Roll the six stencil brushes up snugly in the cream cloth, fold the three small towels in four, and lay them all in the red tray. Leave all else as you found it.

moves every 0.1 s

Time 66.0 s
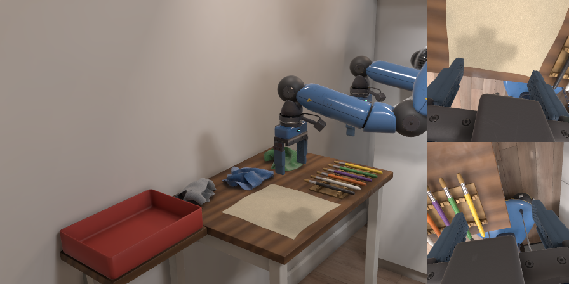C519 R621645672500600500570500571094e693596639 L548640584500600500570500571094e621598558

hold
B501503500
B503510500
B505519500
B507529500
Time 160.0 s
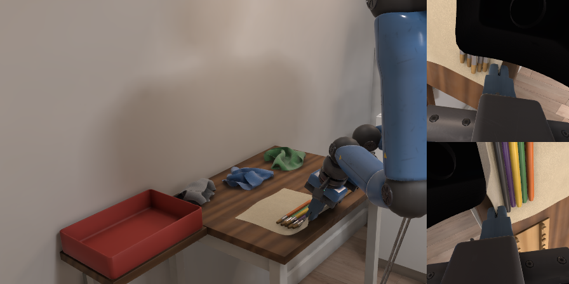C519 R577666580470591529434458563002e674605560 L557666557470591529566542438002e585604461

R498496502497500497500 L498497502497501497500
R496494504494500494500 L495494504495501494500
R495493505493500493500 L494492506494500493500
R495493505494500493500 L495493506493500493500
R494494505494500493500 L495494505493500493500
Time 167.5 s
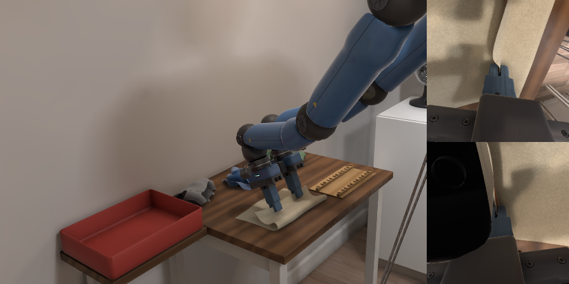C519 R556672601530591470435542563007e603584587 L537672579530590470565457437008e555588532

R499499500500500500512 L499499500500500500511
R499496501502499501500 L498496501502500502500
R498492502503499503503 L498492502504500503503
R498490502504500504500 L499490502504500504500
R499490501504501505517 L499490502504500505517
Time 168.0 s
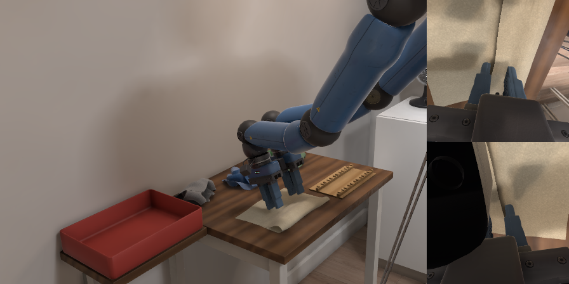C519 R555669602527593474433537564022e607588585 L536669580527593474567463436022e557592528

R501494499506500506500 L501494500505500506500
R503497497507500507520 L504497497507500507520
R505498495508500508500 L506498495508500508500
R506498493508500508520 L507498494508500508520
R508498492508500508500 L508498493508500508500
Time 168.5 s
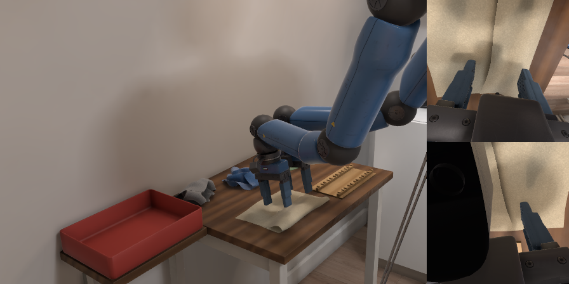C519 R557667600514598487429519568069e621598576 L538667578513598487571481432070e566600515

R509498492508500508521 L509498493508500508520
R510499491508500508500 L510499492508500508500
R509499491507500507500 L510499492507500507500
R506499494504500504500 L506499495504500504500
hold
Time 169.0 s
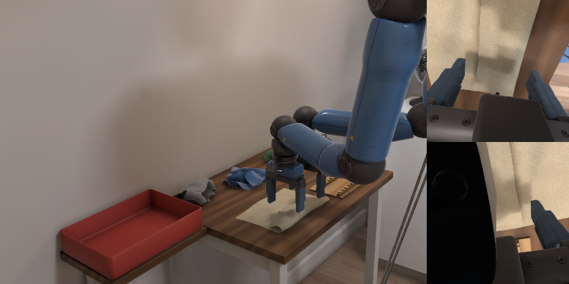C519 R561666596501600500428501569090e636604569 L542666574500600499572499431090e574605502

hold
R499501501500500500500 L499500501500500500500
hold
R501500499500499500495 L501500499500500500494
R502503498 L502503498500499500500
